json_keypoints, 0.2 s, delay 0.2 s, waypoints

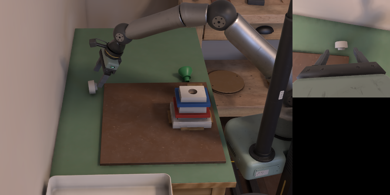R 400 631 901, 17 42 -89, 98 -5 17, 79. Base. Camera -1019 840 1904, 76 -22 -61, -26 -96 2
{"arm": {"points": [379.3, 579.8, 1007.3, 351.4, 632.9, 892.1, 449.1, 628.3, 909.1]}, "base": [0.0, 0.0, 0.000]}

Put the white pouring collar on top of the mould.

{"arm": {"points": [385.6, 594.4, 975.0, 357.7, 647.5, 859.8, 455.5, 642.2, 876.5]}, "base": [0.0, -0.2, 0.000]}
